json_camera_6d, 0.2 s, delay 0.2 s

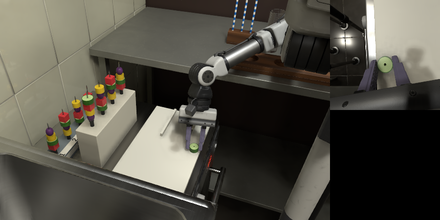R 92 111 921, -8 97 25, -98 -12 14, 29. Base. Camera 664, 1 -81 -59
{"arm": {"position": [0.092, 0.111, 0.921], "rotation": [-0.163, 0.232, -0.959, -0.983, -0.120, 0.139], "gripper": 0.029}, "base": [0.000, 0.000, 0.000]}

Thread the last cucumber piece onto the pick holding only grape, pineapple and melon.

{"arm": {"position": [0.081, 0.066, 0.894], "rotation": [-0.183, 0.231, -0.955, -0.980, -0.123, 0.158], "gripper": 0.025}, "base": [0.000, 0.000, 0.000]}
